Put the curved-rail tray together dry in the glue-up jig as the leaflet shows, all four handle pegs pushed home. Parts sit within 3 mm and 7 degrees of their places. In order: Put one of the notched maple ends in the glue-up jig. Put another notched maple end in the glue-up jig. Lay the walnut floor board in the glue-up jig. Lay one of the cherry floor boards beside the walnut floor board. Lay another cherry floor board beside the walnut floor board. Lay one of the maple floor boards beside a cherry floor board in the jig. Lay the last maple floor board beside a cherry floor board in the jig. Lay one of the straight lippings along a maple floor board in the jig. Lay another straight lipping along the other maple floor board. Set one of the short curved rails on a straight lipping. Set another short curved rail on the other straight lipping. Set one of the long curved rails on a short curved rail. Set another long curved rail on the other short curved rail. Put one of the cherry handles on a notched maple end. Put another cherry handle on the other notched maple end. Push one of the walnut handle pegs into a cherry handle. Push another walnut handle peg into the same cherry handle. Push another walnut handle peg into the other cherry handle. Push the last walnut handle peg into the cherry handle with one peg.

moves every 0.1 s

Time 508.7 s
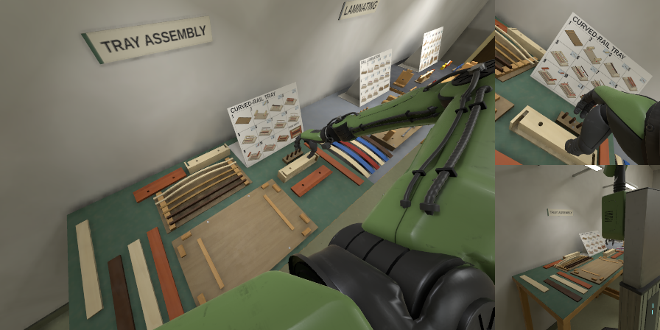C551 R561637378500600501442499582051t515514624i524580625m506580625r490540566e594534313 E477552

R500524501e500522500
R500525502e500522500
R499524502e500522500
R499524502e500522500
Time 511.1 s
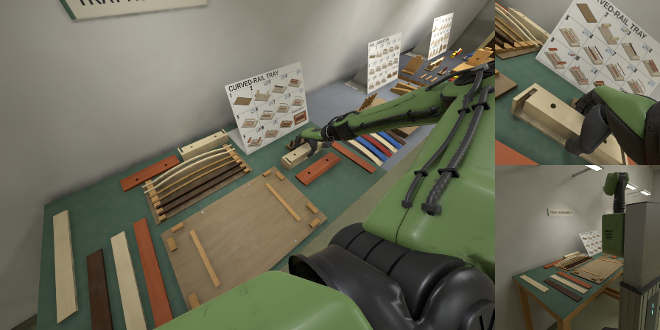C551 R561635379499600502442498581046t515516624i524577625m506577625r490540566e594535312 E477552

Rt500505500i500495500m500495500
Rt500504500i500495500m500495500
Rt500504500i500496500m500495500
Rt500499500i500501500m500499500
Rt501511498i499495499m500495498r500500498
Rt502522495i499490498m500490497r500500497
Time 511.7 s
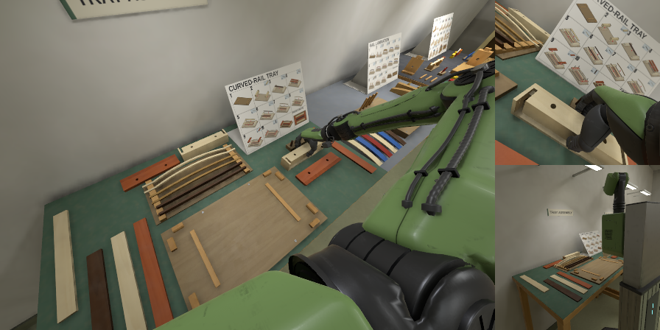C551 R561635379499600502442498581039t515519625i524574625m506573626r490540566e594535312 E477552

Rt502529491i499486497m500487495r500500497
Rt502527492r500500497
Rt502528492i499485497m499485495r500500497
Rr500500497
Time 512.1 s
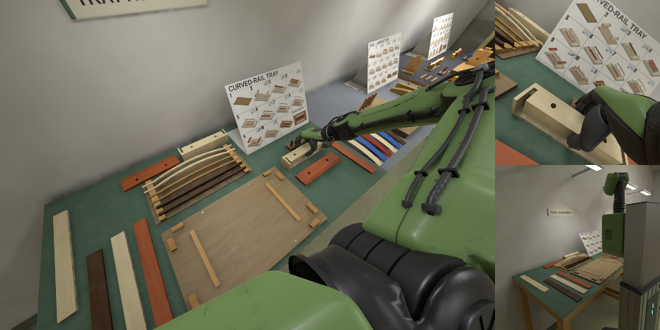C551 R561636379499600502442498581035t515522624i524572625m506572625r490541562e594535312 E477552

Rr500500497
hold
Rt502528491r500499498
Rr500497500
hold
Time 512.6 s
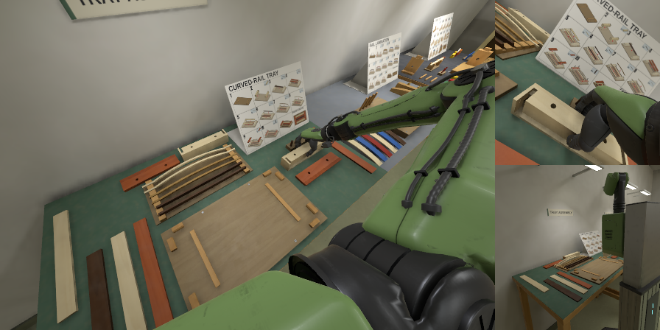C551 R561636379499600502442498581035t515522624i524572625m506572625r490538559e594535312 E477552

hold
hold
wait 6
R500495499e500495500
R500488499e500488500
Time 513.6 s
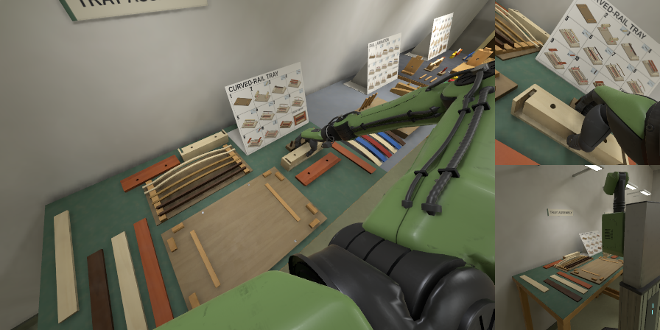C551 R561636378499600501442498581035t515522624i524572625m506572625r490538559e594536312 E477552

R499481500e500481500
R499474500e501479499
R499469500e502477498
R500471499e502477498
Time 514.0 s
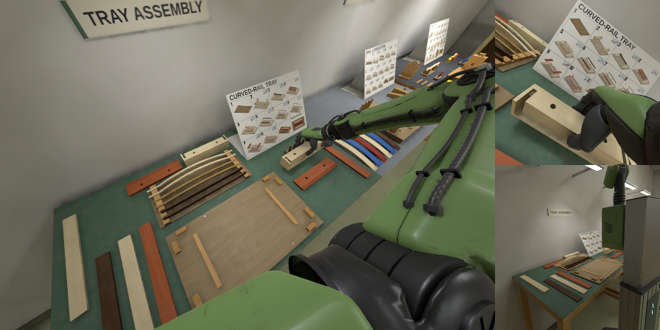C551 R561634379497600502441497581035t515522624i524572625m506572625r490538559e595536312 E477552

R501474498e501478499
R501476498e500478500
R500475498e500478500
R500474498e500478500
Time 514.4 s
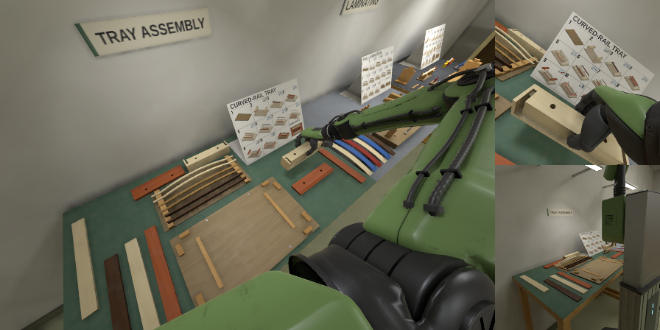C551 R561635379497600502442497581035t515522624i524572625m506572625r490538559e595537311 E477552

R500474498e500477500
R500475498e500478500
R500478498e499478501
R500484498e498482502
